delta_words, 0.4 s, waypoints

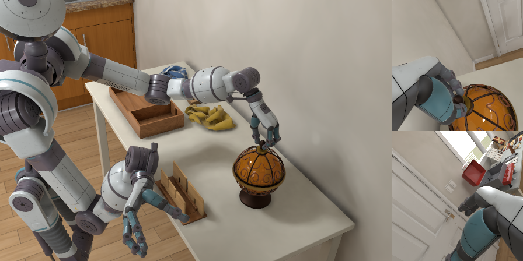R -64 900 783, 69 25 -68, -70 0 -71, 119, tips 21 -14 152, 30 130 154, 6 130 155. L 282 1081 1401, 0 100 0, -75 0 67, 17, tips 25 -41 153, 34 -79 155, 9 -78 153. Base. Camera 1379, 1 59 80, 100 -2 0

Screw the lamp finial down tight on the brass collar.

R right 1 down 1 near 1t500500500 L right 1 down 1 cw 22 close 14t499500500i500499500m500500500 B500500500
